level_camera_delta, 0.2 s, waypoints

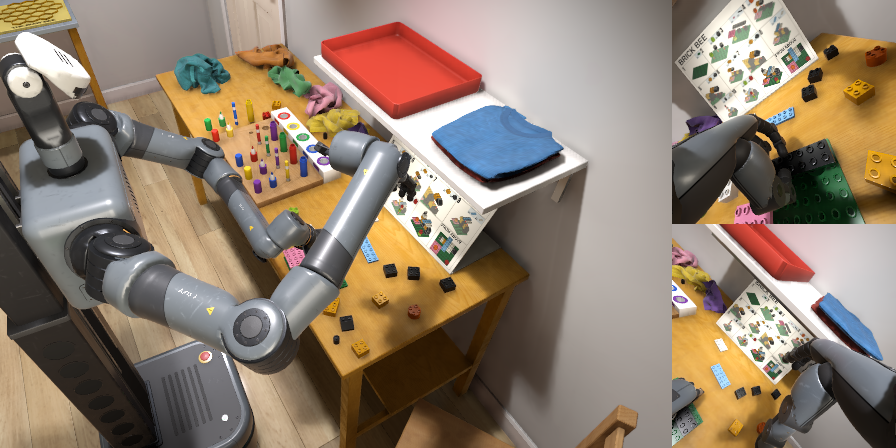R 97 707 743, -1 100 0, 73 0 68, 96, tips 17 -13 122, 29 106 123, 6 107 125, -18 107 121. L -18 1010 819, -1 100 0, -78 -1 -63, 7, tips 17 -29 108, 25 -61 109, 6 -44 67, -13 -41 60. Base. Camera 1045, 0 72 69, 100 -1 0

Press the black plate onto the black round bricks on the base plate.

R500500500t500500500 L502501499500500500493t501497499i500503499m500500500r500500500 B500500500
